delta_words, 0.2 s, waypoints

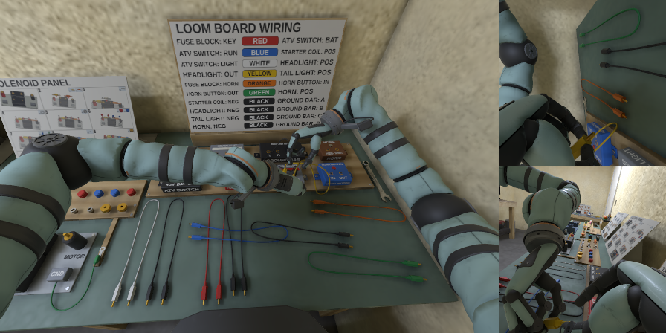R 124 373 347, -26 79 -56, -96 -17 21, 12, tips 13 22 105, 13 57 105, 5 37 62. L 111 427 318, 25 73 64, -93 1 36, 0, tips 14 -29 90, 16 -47 91, 5 -37 53. Base. Head -3 43. Camera 544, 0 75 67, 100 0 0

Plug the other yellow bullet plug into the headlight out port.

R left 1 down 2 near 4 tipnear 1 ccw 1 tipleft 1t500500500i500501500m500500500 L away 3 tipaway 2 cw 1 close 1t503482489i503515490m500500500 B500500500
